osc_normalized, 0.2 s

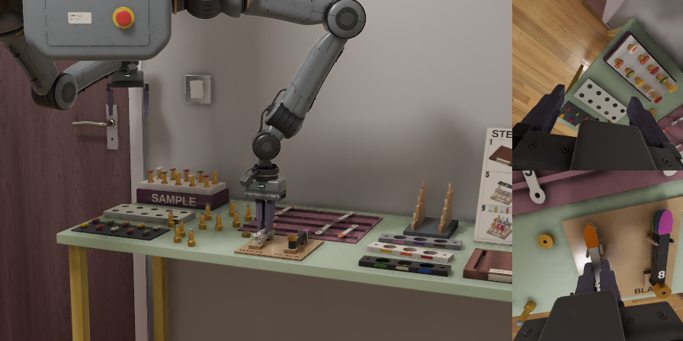R 35 -392 45, 0 0 -100, -50 -86 0, 12. L 533 -44 283, 0 0 -100, 0 -100 0, 94. Base. Camera -1977 -113 582, 97 -12 -19, -13 -99 0

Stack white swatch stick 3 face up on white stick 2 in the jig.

[0.001, -0.001, -0.056, 0.000, 0.000, 0.000, 0.83, 0.000, 0.000, 0.000, 0.000, 0.000, 0.000, -1.00, 0.000, 0.000, 0.000]
